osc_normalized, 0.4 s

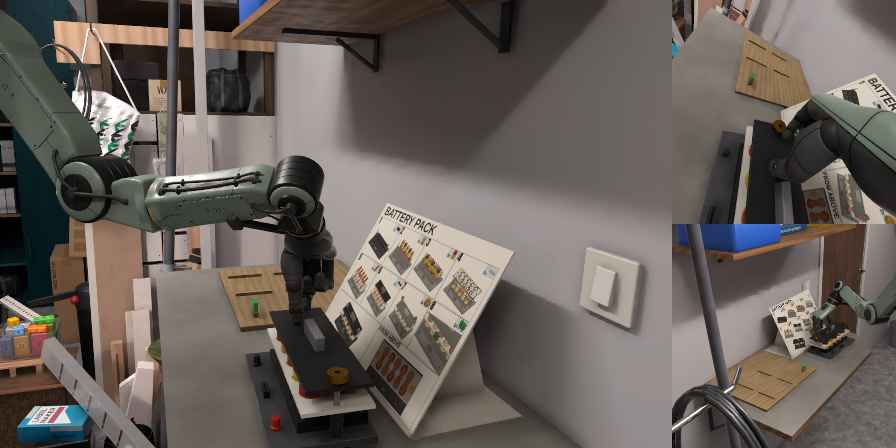R 318 -519 118, 0 0 -100, 94 35 0, 26, tips 20 26 149, 19 91 150, 8 53 90, -13 49 80. Base. Camera -422 -1006 453, 85 49 -20, 50 -87 2

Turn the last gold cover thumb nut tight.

[-0.059, 0.174, 0.000, 0.000, 0.000, 0.000, 0.59, 0.000, 0.000, 0.000, 0.004, -0.017, 0.003, 0.000, 0.000, 0.000, 0.000, 0.000, 0.000, 0.000, 0.000, 0.000]
